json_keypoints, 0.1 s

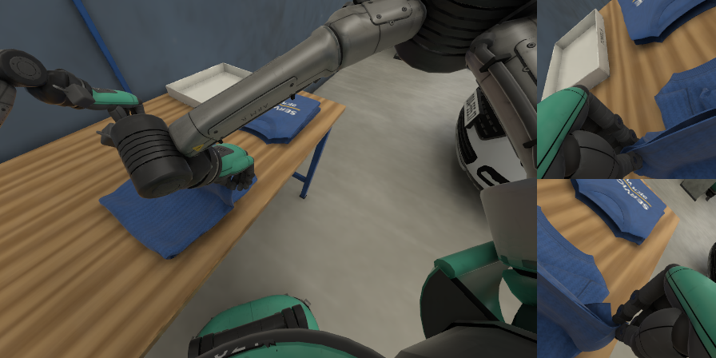R 401 -12 131, 5 -4 -100, 77 -63 6, 0, tips 14 45 124, 23 54 127, 4 44 124, -13 47 122, -27 49 110. L 627 193 131, 5 -4 -100, -75 66 -6, 0, tips 15 -36 125, 22 -51 126, 3 -48 126, -13 -47 122, -28 -49 110. Base. Head -15 42. Camera 152 -21 448, 59 -19 -78, -26 -97 4
{"right": {"points": [395.5, -7.1, 250.7, 393.7, -5.2, 130.3, 409.2, -17.8, 131.6], "thumb": [13.7, 45.3, 123.6], "index": [22.6, 54.0, 126.6], "middle": [3.5, 43.6, 123.8], "ring": [-12.7, 47.3, 121.6], "little": [-27.1, 49.2, 109.5]}, "left": {"points": [621.5, 197.5, 250.9, 619.7, 199.8, 130.5, 634.8, 186.7, 131.7], "thumb": [15.0, -36.2, 125.0], "index": [22.0, -50.5, 125.8], "middle": [2.8, -47.5, 125.8], "ring": [-12.6, -47.4, 121.8], "little": [-27.7, -49.2, 109.5]}, "base": [0.0, 0.0, 0.000], "head": [-0.263, 0.734]}

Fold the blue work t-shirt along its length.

{"right": {"points": [392.3, -2.2, 253.4, 390.7, -0.9, 133.0, 406.3, -13.4, 134.3], "thumb": [21.5, 83.6, 99.2], "index": [18.3, 27.6, 113.2], "middle": [5.4, 35.1, 118.4], "ring": [-12.7, 48.0, 121.6], "little": [-27.1, 49.6, 109.5]}, "left": {"points": [618.2, 202.2, 254.4, 617.0, 203.7, 134.0, 632.0, 190.6, 135.3], "thumb": [21.0, -80.6, 99.7], "index": [17.6, -24.7, 112.4], "middle": [5.7, -34.7, 118.3], "ring": [-12.6, -47.3, 121.8], "little": [-27.6, -49.5, 109.5]}, "base": [0.1, 0.0, 0.000]}
